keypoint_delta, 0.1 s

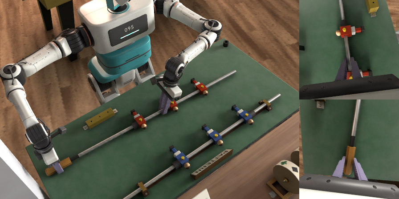R -462 1157 596, 0 100 0, 53 0 -85, 30. L -15 1154 873, -22 97 -14, -53 0 85, 15. Base. Camera 1172, -5 77 63, 100 7 0

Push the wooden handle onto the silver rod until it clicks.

R516500511506500491496500507 L501499501506500486490500511 B500500500
